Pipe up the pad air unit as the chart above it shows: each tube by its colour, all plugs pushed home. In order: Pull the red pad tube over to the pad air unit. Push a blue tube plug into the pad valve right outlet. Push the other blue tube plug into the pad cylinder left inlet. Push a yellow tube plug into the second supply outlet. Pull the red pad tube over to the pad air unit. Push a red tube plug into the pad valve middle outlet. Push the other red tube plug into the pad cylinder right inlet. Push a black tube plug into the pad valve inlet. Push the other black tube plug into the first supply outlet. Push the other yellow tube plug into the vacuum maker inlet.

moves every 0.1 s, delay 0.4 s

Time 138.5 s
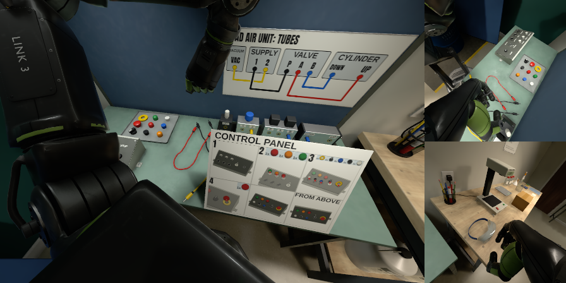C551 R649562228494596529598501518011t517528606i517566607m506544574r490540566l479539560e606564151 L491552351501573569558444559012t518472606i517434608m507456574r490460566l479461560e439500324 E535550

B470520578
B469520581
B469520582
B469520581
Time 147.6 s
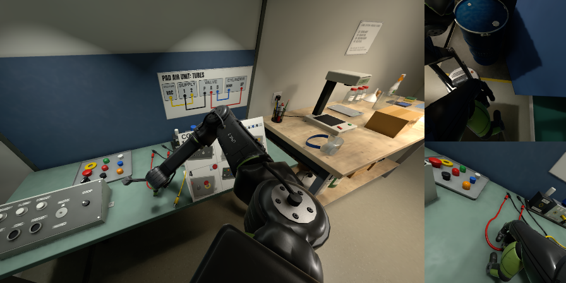C537 R430646353480598494473500596014t517527606i517568607m506544574r490540566l479539560e507557353 L378558218431573499440444557012t518472606i517434608m507456574r490460566l479461560e408505164 E444536

Rt500503500i500495500
R502500499i501495500
Rt500502500i501495500
R501499499t500502500i501495500
Rt500503500i500495500
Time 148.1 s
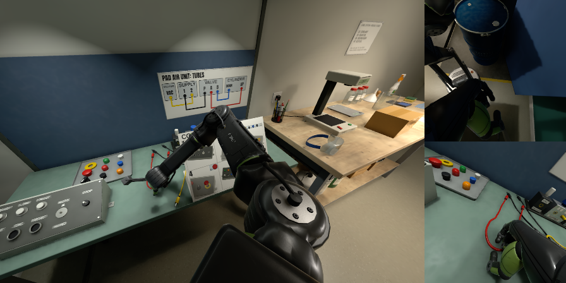C537 R430646353480598494473500596009t517530606i518564608m506544574r490540566l479539560e507557353 L378558218431573499440444557012t518472606i517434608m507456574r490460566l479461560e408505164 E444536

Ri500495500
Rt500503500i500495500
R501500500t500503500i501496500
Rt500503501i501496500
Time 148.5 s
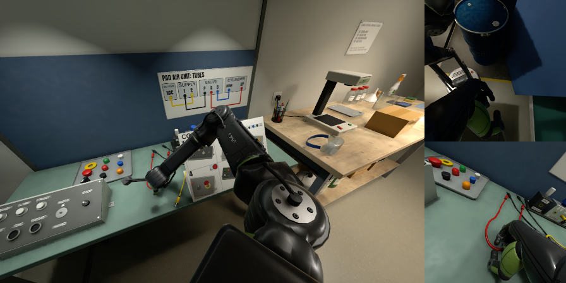C537 R431646352481598494473500596003t518533606i519558608m506544574r490540566l479539560e507557353 L378558218431573499440444557012t518472606i517434608m507456574r490460566l479461560e408505163 E444536

Rt500504500i501496499
R501500499i500495499
Rt500501499i500498499
R501500500t501505497i501495497m500500499r500500498l500500498
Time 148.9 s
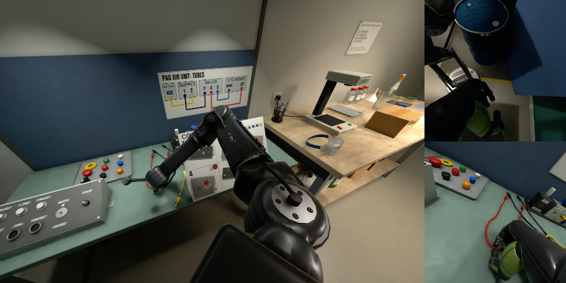C537 R431646353481598494473500596000t518536606i519553608m506544574r490540566l479539560e507557353 L378558218431573499440444557012t518472606i517434608m507456574r490460566l479461560e408505163 E444536

Rt501508496i502492495m500500497r500500497l501500497
R501499499t501509496i502491495
Rm500500497r500500497l501501497
Rm500500497r500500497
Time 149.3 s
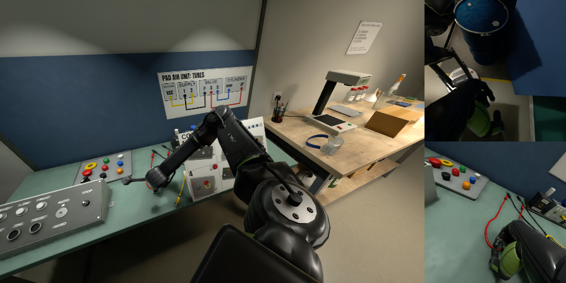C537 R431646353481598494473500596000t518536607i519552609m506544574r490540566l479539560e507557353 L378558218431573499440444557012t518472606i517434608m507456574r490460566l479461560e408505164 E444536

Rt501509495i502491494m500500497r500500497l500500498
Rm500500497r500500497l500500498
Rm500500497l500500498
Rm500500497r500501497l500501498
